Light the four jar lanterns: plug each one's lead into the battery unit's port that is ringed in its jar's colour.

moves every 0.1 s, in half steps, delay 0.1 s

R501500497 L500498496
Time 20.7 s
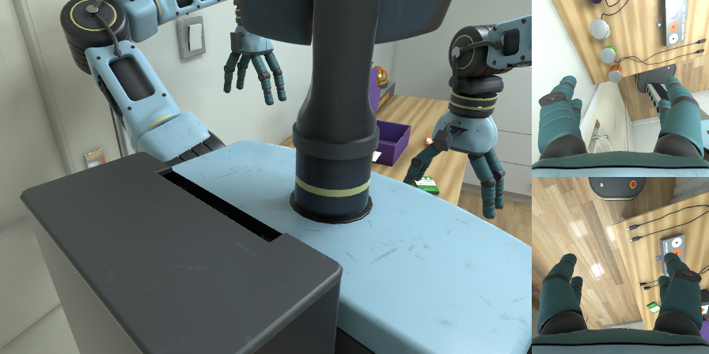C528 R574580385500600500430500571111t519434631i519566631m481566631r481434631e587507311 L492555451500600500570500429112t519566631i519434631m481434631r481566631e436520402

B500498503
B502494510
R500498496 B504488519
B506482529
B507477538
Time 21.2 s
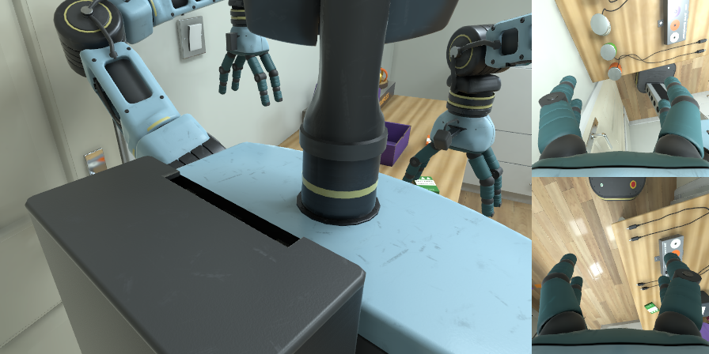C528 R574580386500600500427500568111t519434631i519566631m481566631r481434631e590507312 L489556449500600500573500431112t519566631i519434631m481434631r481566631e436520399

B509472547
B512467555
B514463562
B515459567
B515456572
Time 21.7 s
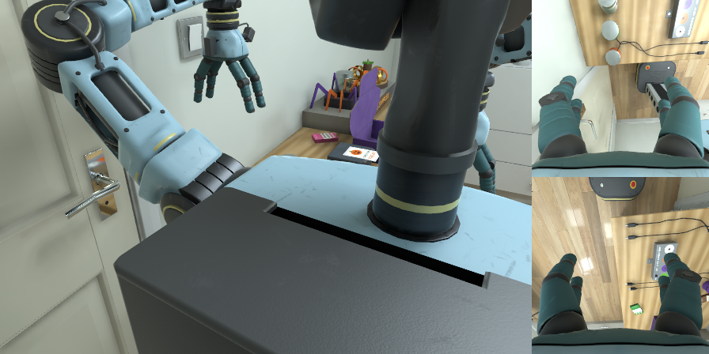C528 R574580390500600500416500555111t519434631i519566631m481566631r481434631e603507321 L480555437500600500584500445112t519566631i519434631m481434631r481566631e436520378

L501498497 B517454577
B518453580
B518452581
B518451581
B518452581
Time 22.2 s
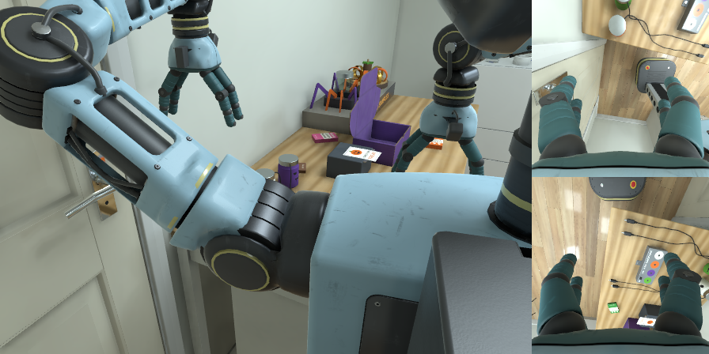C528 R573580398500600500403500526111t519434631i519566631m481566631r481434631e620507339 L468555413500600500597500474112t519566631i519434631m481434631r481566631e444520346

B518453579
B517455576
B515457571
B514460566
B513464560
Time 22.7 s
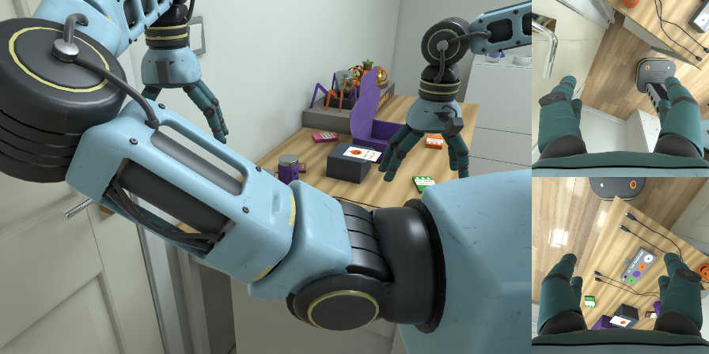C528 R569580404500600500400500497111t519434631i519566631m481566631r481434631e631507362 L465555389500600500600500503112t519566631i519434631m481434631r481566631e460520318

B511469553
B509473544
B507478535
B505484527
B503490517
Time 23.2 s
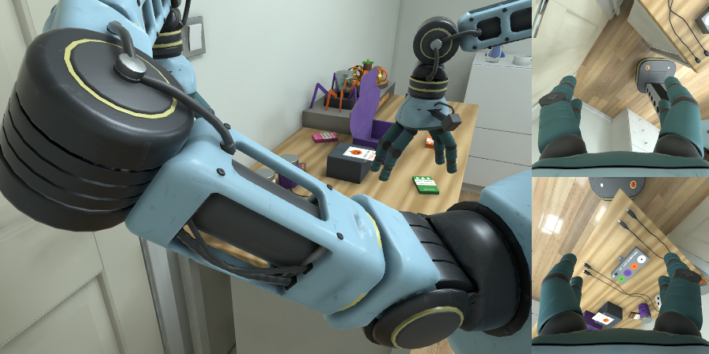C528 R566580408500600500402500480111t519434631i519566631m481566631r481434631e635507378 L466555375500600500598500520112t519566631i519434631m481434631r481566631e475520302

B501496507
hold
hold
hold
hold
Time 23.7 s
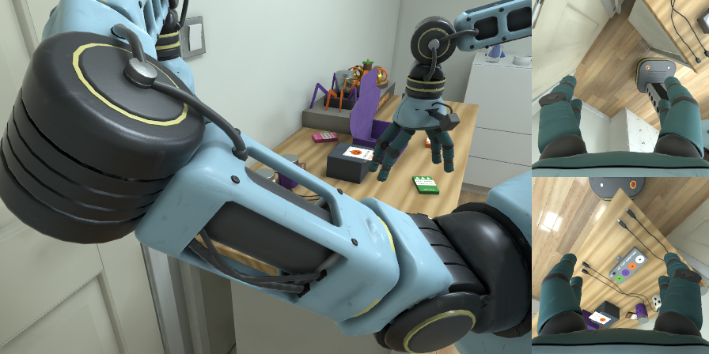C528 R565580408500600500402500478111t519434631i519566631m481566631r481434631e635507380 L466556373500600500598500522112t519566631i519434631m481434631r481566631e478520300

hold
hold
hold
hold
R504504498 L504504498
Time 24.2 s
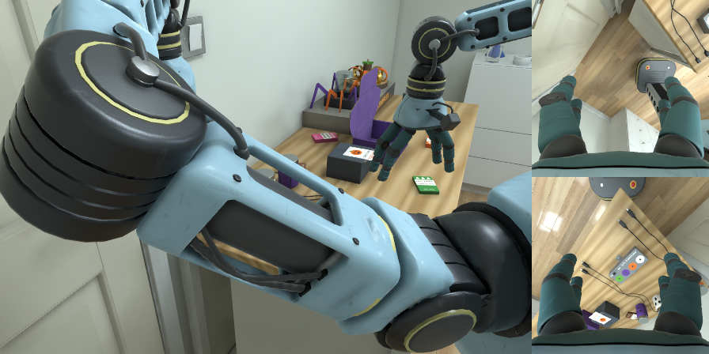C528 R566580408500600500402500478111t519434631i519566631m481566631r481434631e635507380 L466555373500600500598500522112t519566631i519434631m481434631r481566631e478520300

R504516498e498518501 L504514498e499516503
R504532498e498534501 L504530498e501532502
R502546499e498550501 L502546499e501548502
R502560499e496558502 L502560499e498558501
R502566499e497560503 L502566499e497562499
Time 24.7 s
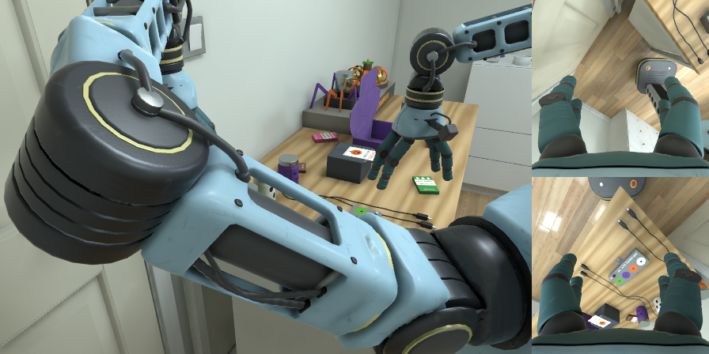C528 R566585408500600500402500478111t519434631i519566631m481566631r481434631e635511380 L466561373500600500598500522112t519566631i519434631m481434631r481566631e478524300

R504564498e497560503 L503562497e497560499
R504558498e499558503 L503556497e498558501
R504554498e498556501 L503554497e498556501
R501554497e498556501 L504554498e499556503
R501554497e498556501 L504554498e499556503
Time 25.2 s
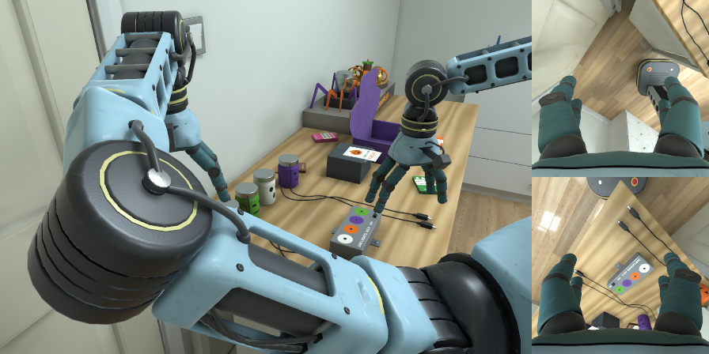C528 R566598408500600500402500478111t519434631i519566631m481566631r481434631e635523381 L466573373500600500598500522112t519566631i519434631m481434631r481566631e477536300

R502556499e498558501 L504554498e499556503
R502554499e498558501 L504554498e501556502
R504554498e498558501 L504554498e501556502
R504554498e498558501 L504554498e501556502
R504556498e498558501 L502554499e501556502
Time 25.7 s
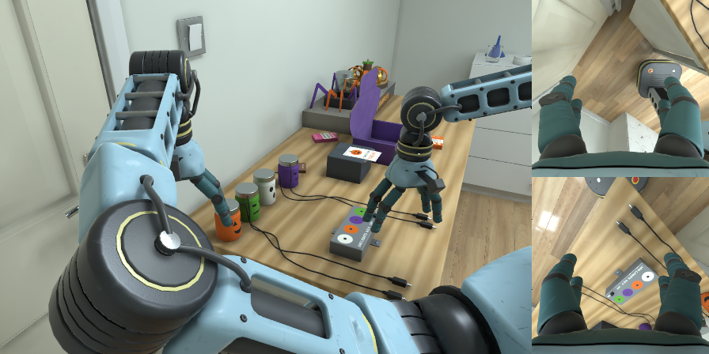C528 R566609408500600500402500478111t519434631i519566631m481566631r481434631e635534381 L466585373500600500598500522112t519566631i519434631m481434631r481566631e477547300

R502554499e498558501 L501554497e501556502
R502548499e499556498 L501548497e502554504
R502536499e499550498 L504536498e503546503
R503522497 L504520498
hold
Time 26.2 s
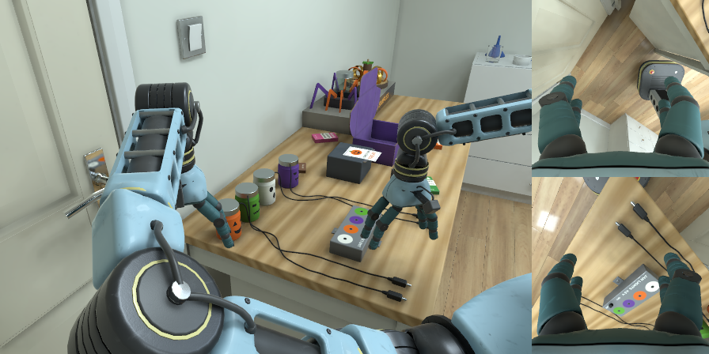C528 R566619408500600500402500478111t519434631i519566631m481566631r481434631e635545380 L466595373500600500598500522112t519566631i519434631m481434631r481566631e478558300

hold
hold
R502500499
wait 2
R510500513500494500500t500511500i500490500m500490500r500510500
R518502529500486500500t500512500i500488500m500488500r500512500
